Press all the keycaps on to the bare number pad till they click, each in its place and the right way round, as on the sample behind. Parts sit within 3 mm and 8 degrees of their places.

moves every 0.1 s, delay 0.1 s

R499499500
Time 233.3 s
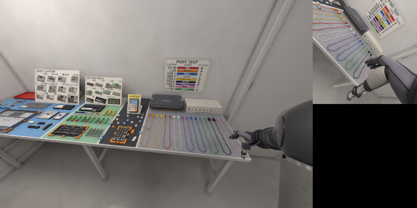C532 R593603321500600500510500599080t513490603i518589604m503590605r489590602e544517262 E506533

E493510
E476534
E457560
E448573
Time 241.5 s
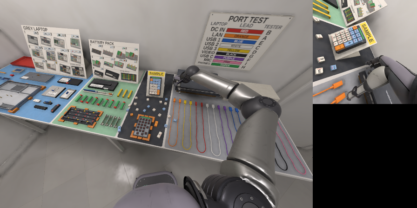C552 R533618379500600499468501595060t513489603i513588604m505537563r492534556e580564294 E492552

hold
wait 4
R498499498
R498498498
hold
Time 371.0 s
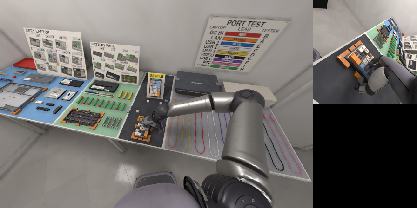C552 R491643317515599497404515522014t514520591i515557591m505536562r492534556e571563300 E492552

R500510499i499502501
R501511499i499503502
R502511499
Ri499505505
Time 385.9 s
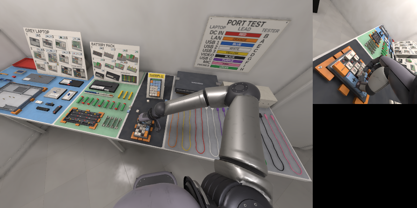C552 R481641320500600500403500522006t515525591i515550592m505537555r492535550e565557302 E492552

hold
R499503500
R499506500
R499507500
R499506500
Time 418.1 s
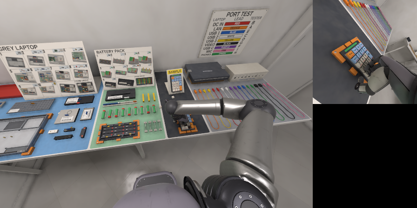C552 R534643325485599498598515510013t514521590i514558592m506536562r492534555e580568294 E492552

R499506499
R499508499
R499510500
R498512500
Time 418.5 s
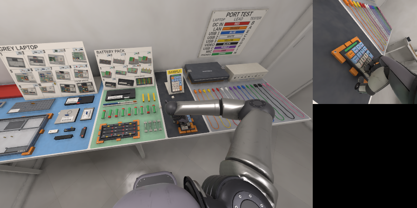C552 R535644326485599499598515510013t514521590i515556589m506536562r492534555e580568295 E492552

R498511500i499502503
Ri499503505
hold
Ri499504506
Ri499505507
R497508500t500499500i499505506
R497500500498500500500i499506506
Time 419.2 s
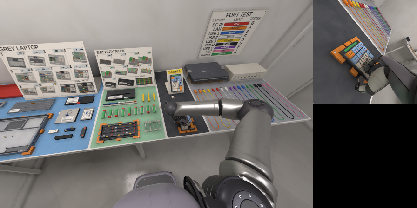C552 R535645326486599500599514510012t514521590i515555589m506536562r492534555e580569296 E492552

R496492500499500497500i498507506e498500502
R496486500500500491500i498507506
R496483500501499487500i499506503
R494486504501494489500i501499499
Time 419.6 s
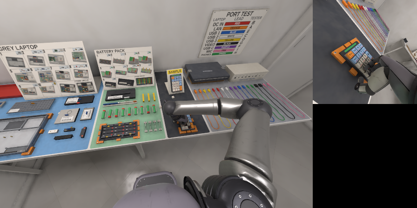C552 R534642325491600499599509510016t514520590i513561595m506536562r492534555e578568296 E492552

R490492509501486494500i501497497
R483498520500473498500i501496497
R476499530500460500500i500497497
R468499539500449500500e493493504
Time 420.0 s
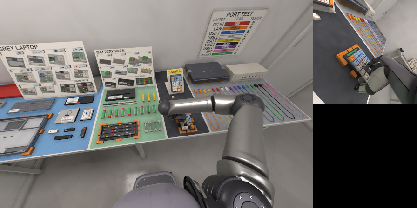C552 R532639329500600500597500526015t514520590i514560593m506536562r492534555e573566300 E492552

R464499544500442500500i500499499
R462499547500438500500
R462500548501437501500
R465507544501442501500e498502501
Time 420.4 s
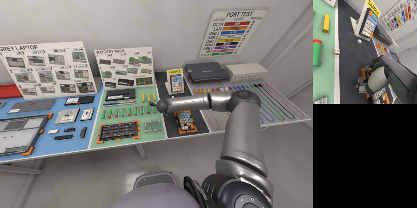C552 R520640344500600499559501581014t514520590i514558591m506536562r492534555e570563301 E492552

R470513538501449501500e495507503
R478517527501463500500e494512504
R485516518501476501500e493509504
R492515508501487501500e495509503
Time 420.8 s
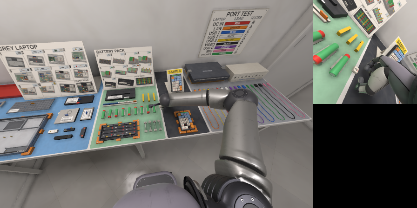C552 R510642357501600499503501600014t514520590i514558591m506536562r492534555e568564302 E492552

R496512503
hold
R499503499
hold
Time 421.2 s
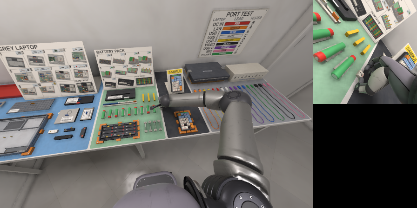C552 R507648361500600500487500599014t514520590i514558591m506536562r492534555e566566303 E492552

hold
hold
R499502499500501500500t500505500i500495500
R499504499500502500500
R499504500
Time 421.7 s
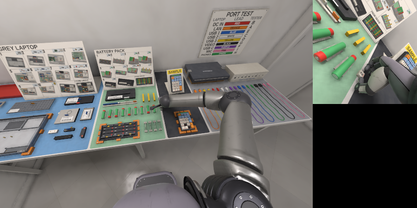C552 R507648361500600500487500599013t514521590i514557591m506536562r492534555e566567303 E492552

R499503500i500495500
Rt500501500
Rt500502500i500495500
Rt500499500i500499500
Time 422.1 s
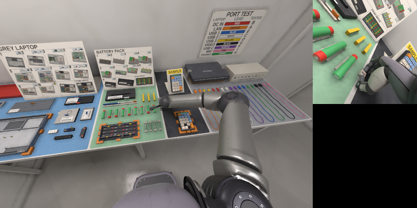C552 R507650361500600500489500599006t514525591i515552592m506536562r492534555e565568303 E492552

R500499499t500502498i500498498m500500498r500500499
R500494499500499500500m500500497r500500498
R500486498t501504499i501496499r500500497
R504476494500505500500m500500497
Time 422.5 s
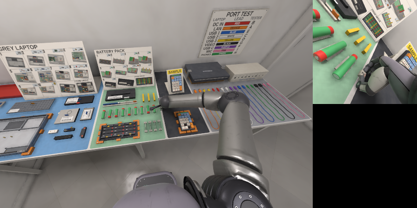C552 R507649361500600500488500599006t514525590i515551591m506537560r492534554e566567303 E492552

R511470488500513500500m500500497r500500498
R522475477500527500500r500501498
R533484466500539500500
R542492456500551500500e518501490
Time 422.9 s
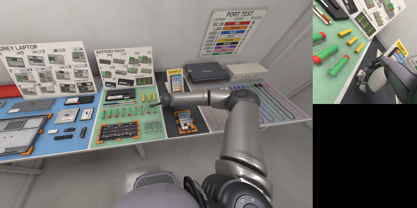C552 R511641357500600500503500600006t515525591i515550592m506537557r492534551e570562301 E492552

R548497450499558499500
R551499447499562499500
R551500446499562499500
R547499450500557498500e518508487
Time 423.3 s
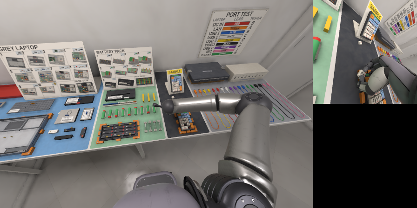C552 R525639343499600500558501582006t515525591i515550592m506537557r492535550e576563297 E492552

R541500457499550498500e518509487
R530504469499537499500e514510489
R519508479499524499500
R509509489499512499500
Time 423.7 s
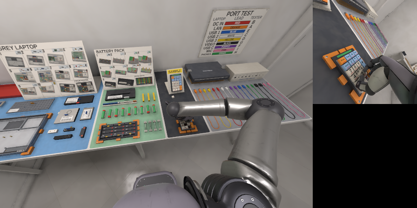C552 R542639325499600500598501522006t515525591i516550592m506537557r492535550e583565292 E492552

R503503495500505499500
hold
hold
hold
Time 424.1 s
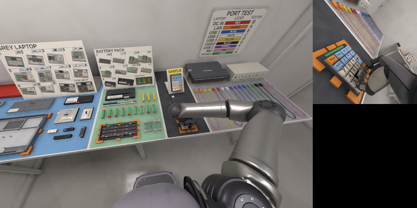C552 R545640322500600500599500511006t515525591i515550592m506537557r492535550e584566292 E492552

R499503500499501500500
R499507500499502500500
R499508500
R500507500
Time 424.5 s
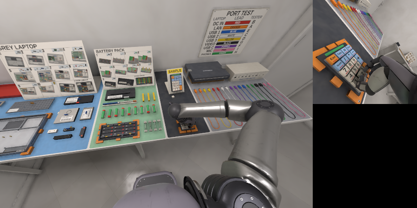C552 R545642322500600499600500510006t515525591i515550592m506537557r492535550e583566292 E492552

R500505500
R500503499
hold
R499501499
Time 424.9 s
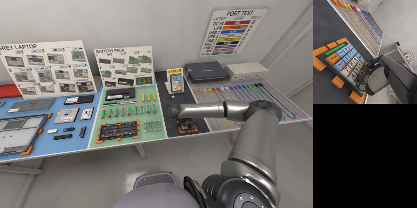C552 R545643322500600499600500509006t515524591i516550592m506537557r492535550e583567293 E492552

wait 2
Rt500502499i500498499
R499499499500500501500t500499500i500499500
R500496499500500505500t500498500i500502500
R499493499499500509500t500497500i500503500
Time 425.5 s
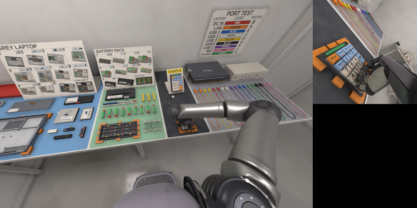C552 R545643322500600500600500509006t515524591i515550592m506537557r492535550e583567293 E492552

R494492496499500511500t500496500i500505500
R488494494499500511500i499506500m500500502r500500502
R489496495499500508500t499499500m500500504r500499504
R493498497m500500504
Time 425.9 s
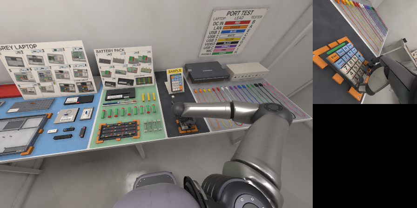C552 R543641321488599499599512509013t515520591i515555592m506536557r492535551e586566289 E492552

R498499499500500501500m500500503r500500503
Rm500500502
hold
hold
R495500501
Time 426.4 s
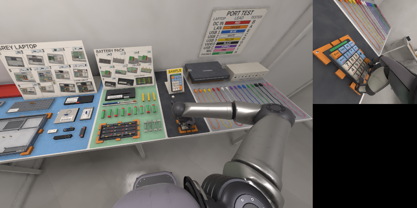C552 R542641320484599498598516509014t514520591i515558592m506536562r492534555e587566288 E492552

R492501502
R493502502
R496503501
R498504500501500500500
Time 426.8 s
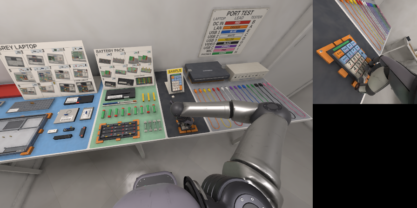C552 R540641321484599498598516509014t514520591i515558592m506536562r492534555e586566290 E492552

R499505499
R499506499
R499508499
R499510500i499501501
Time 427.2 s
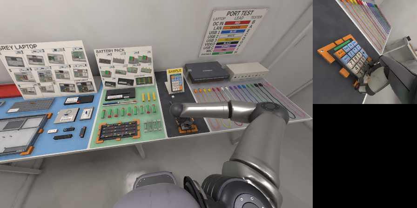C552 R540643321484599499598516509013t514520591i515557591m506536562r492534555e585566291 E492552

R499511500499500500500i499502502
R498510499
Ri499503504
R498509499i498504505
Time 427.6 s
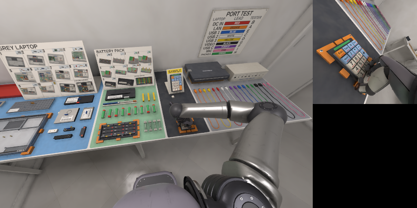C552 R540644322486599500599514509013t514520591i515556588m506536562r492534555e584567292 E492552

Ri498504506
Ri498505507
R498508499i498505506
R497500499499500500500e500503500
R497492499499500497500i498507506
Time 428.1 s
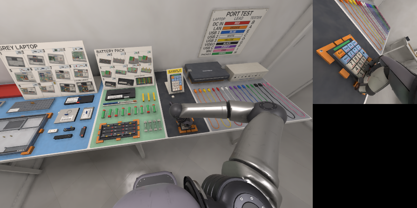C552 R540643322486599500599514509013t514520591i515556589m506536562r492534555e585567292 E492552

R497486499499500491500i498507506
R497482501501499487500
R496486508501498489500i500499499
R496493518501497494500i501496496
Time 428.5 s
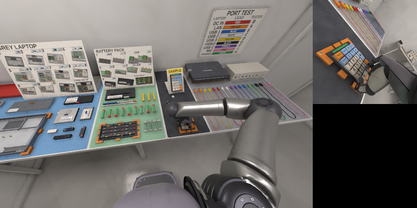C552 R540638322497600500599503510016t514520591i513563596m506536562r492534555e581565293 E492552

R495498536500495498500i501496496e486500510
R493499554500493500500e481501513
R490500569500491500500e471501518
R489499579500489500500e464501520
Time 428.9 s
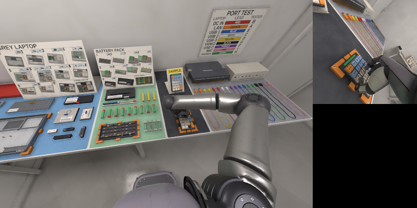C552 R538638336500600500599500516014t514520591i514559592m506536562r492534555e575564298 E492552

R489499584501488500500e458507521
R489500585501488500500e453512519
R490506578501489500500
R491514567501490500500
